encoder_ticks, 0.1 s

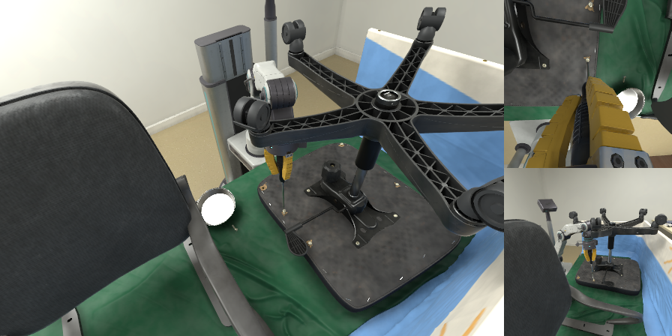R joints 25 26 50 98 -41, 470 -192 1003, 10 -5 -99, 28 -96 7, 16. Torso joints 262. Camera 837 -494 1549, -59 33 -74, 56 82 -9
2334,2342,2617,3159,1578,16,262

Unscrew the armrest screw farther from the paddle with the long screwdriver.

2333,2343,2615,3161,1888,4,262
